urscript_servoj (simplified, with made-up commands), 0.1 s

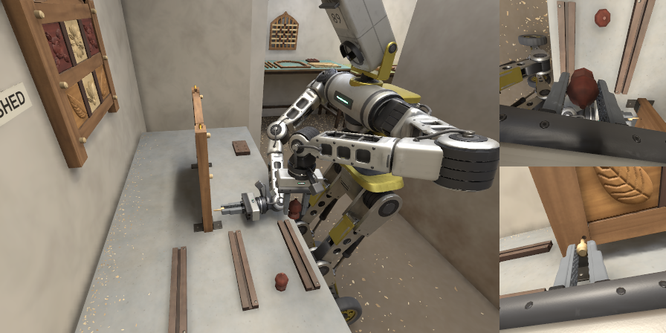R joints 52 -9 -123 54 -27 -84 -50, 528 52 60, 100 1 0, 1 -100 0, 14. L joints 115 67 -121 124 94 -78 -45, 356 270 222, 0 0 -100, 99 -17 0, 37. Torso joints 386. Base. Camera 602 776 695, -19 -83 -53, -98 20 3
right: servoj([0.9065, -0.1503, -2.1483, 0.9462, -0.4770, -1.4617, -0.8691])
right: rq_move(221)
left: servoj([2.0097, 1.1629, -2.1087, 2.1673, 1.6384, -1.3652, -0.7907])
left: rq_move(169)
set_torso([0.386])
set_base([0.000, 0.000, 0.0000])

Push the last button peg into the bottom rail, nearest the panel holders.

right: servoj([0.9072, -0.1463, -2.1484, 0.9481, -0.4767, -1.4594, -0.8682])
right: rq_move(255)
left: rq_move(191)
